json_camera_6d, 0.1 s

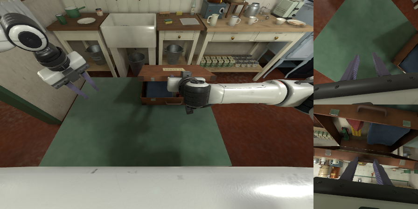R 104 -134 519, -1 -41 91, -100 0 -1, 50. L -303 -57 478, 0 42 91, 65 -69 32, 45. Base. Head 0 55. Camera 560, 0 -57 -82
{"right": {"position": [0.104, -0.134, 0.519], "rotation": [-0.005, 0.912, 0.410, -1.000, -0.002, -0.008], "gripper": 0.050}, "left": {"position": [-0.303, -0.057, 0.478], "rotation": [-0.761, -0.588, 0.274, 0.649, -0.691, 0.318], "gripper": 0.045}, "base": [0.000, 0.000, 0.000], "head": [0.000, 0.960]}

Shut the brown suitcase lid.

{"right": {"position": [0.105, -0.129, 0.520], "rotation": [0.000, 0.916, 0.401, -1.000, -0.001, 0.001], "gripper": 0.047}, "left": {"position": [-0.303, -0.057, 0.478], "rotation": [-0.760, -0.589, 0.274, 0.649, -0.691, 0.318], "gripper": 0.045}, "base": [0.000, 0.000, 0.000], "head": [0.000, 0.959]}
